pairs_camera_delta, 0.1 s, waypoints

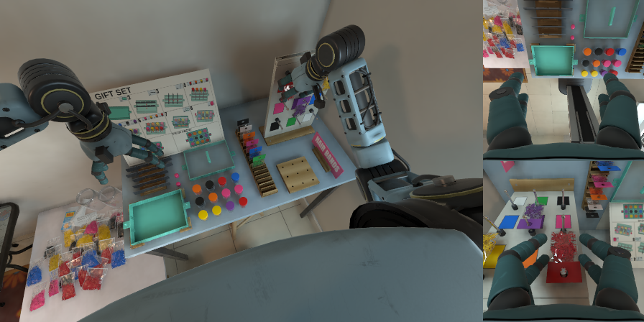R 160 -218 606, -16 3 99, -95 28 -16, 46, tips 19 -31 131, 19 31 131, -19 32 132, -19 -31 131. L -264 11 467, 0 50 87, 95 -28 16, 112, tips 19 66 131, 19 -66 131, -19 -66 131, -19 66 131. Base. Camera 723, 0 -50 -87

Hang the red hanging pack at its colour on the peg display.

R: position x=-1 y=-2 z=+2 rotation rx=+0.3 ry=-0.1 rz=+0.1 thumb thumb_x=+0 thumb_y=+0 thumb_z=-1 index index_x=+0 index_y=+0 index_z=+0 middle middle_x=+0 middle_y=-5 middle_z=+0 ring ring_x=+0 ring_y=+4 ring_z=-1 | L: position x=+0 y=+0 z=+0 | base forward=+0 left=+0 turn_left=+0.0
